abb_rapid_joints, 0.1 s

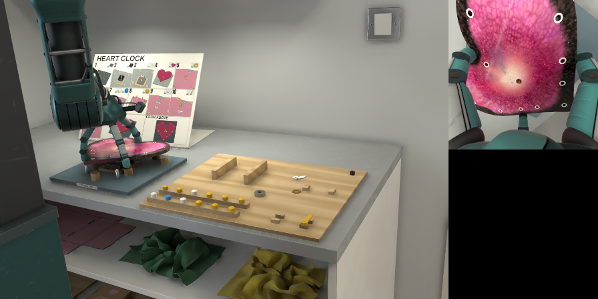R joints -52 16 85 -36 -71 -129, 415 305 914, 10 -2 -99, -99 -5 -10, 148, tips 0 -90 148, 76 44 149, -74 43 150. Torso joints 807. Base. Camera -411 -641 1314, 77 55 -32, 56 -82 -7
MoveAbsJ [-51.7,15.6,85.1,-35.6,-71.4,-128.8], vmax, fine, tool0;
g_MoveTo 147.8;
Set_thumb [0.0,-90.2,148.3];
Set_index [76.0,43.9,148.8];
Set_middle [-74.0,42.7,149.6];
Set_torso [807.1];
Set_base [0.0,0.0,0.0];

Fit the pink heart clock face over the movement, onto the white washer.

MoveAbsJ [-52.7,14.7,85.3,-37.9,-70.3,-127.0], vmax, fine, tool0;
g_MoveTo 143.2;
Set_thumb [0.0,-68.2,154.3];
Set_index [54.6,25.2,155.6];
Set_middle [-53.7,23.1,155.4];
Set_base [0.1,0.0,0.0];
